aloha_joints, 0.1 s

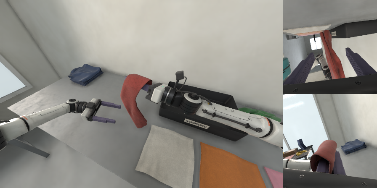R joints 63 38 -78 114 -13 -7 108, 492 99 330, 41 91 5, 82 -34 -45, 5. L joints 48 53 -73 65 163 -78 64, 457 185 112, -4 -99 -12, 100 -4 0, 90. Torso joints 392. Base. Head 6 43. Camera 152 8 566, 73 7 -68, 10 -100 0
[0.830, 0.923, -1.283, 1.131, 2.840, -1.364, 1.112, 0.70, 1.098, 0.666, -1.353, 1.992, -0.226, -0.126, 1.891, 0.04, 0.392, 0.000, 0.000, 0.000, 0.099, 0.750]

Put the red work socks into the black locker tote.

[0.829, 0.920, -1.282, 1.137, 2.838, -1.356, 1.115, 0.70, 1.098, 0.666, -1.353, 1.992, -0.225, -0.126, 1.891, 0.05, 0.392, 0.000, 0.000, 0.000, 0.101, 0.749]
